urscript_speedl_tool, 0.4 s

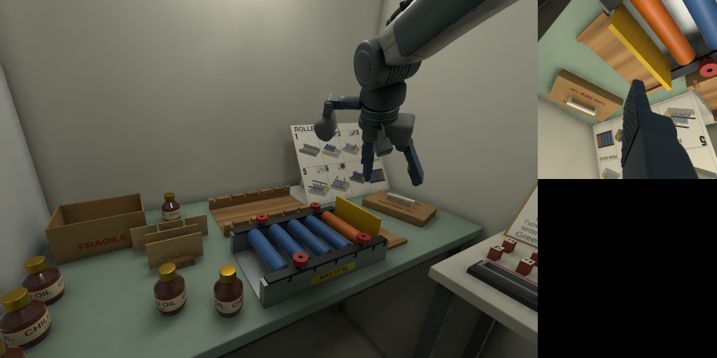R 238 171 515, 22 89 39, -87 0 49, 80. Base. Camera 377, 1 34 94, 100 -3 0

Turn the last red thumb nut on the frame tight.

halt
